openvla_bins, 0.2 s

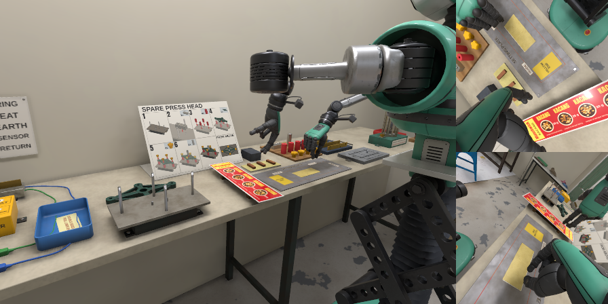R 370 16 1138, -6 96 29, -83 12 -55, 0, tips 14 36 125, 16 58 125, 6 43 74, -10 40 66, -22 39 60. L 117 -38 1016, -71 70 -7, -47 -55 -69, 96, tips 15 12 123, 24 -106 124, 6 -106 125, -10 -40 66, -22 -39 60. Base. Camera 424, 3 -95 -31

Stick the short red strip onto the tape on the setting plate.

128 128 128 128 128 128 0 128 128 128 128 128 128 128 128 128 128 128 128 128 128 128 129 129 113 106 136 122 255 128 128 128 128 128 128 128 128 128 128 128 128 128 128 128 128 128 128
